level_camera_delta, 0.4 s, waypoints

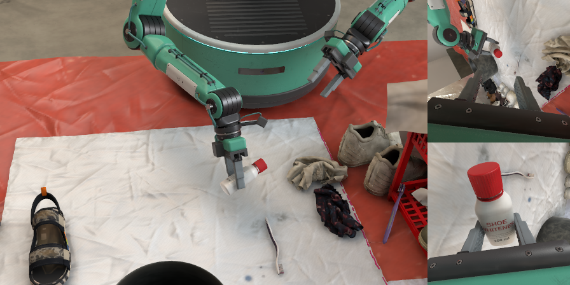R 100 1210 1096, 19 83 -52, 30 -56 -78, 47. L 317 1060 1312, -63 51 -59, 64 77 -1, 55. Camera 1335, 2 70 71, 100 -3 0

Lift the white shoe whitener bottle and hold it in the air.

R516487507495522458495 L465492465459553438500
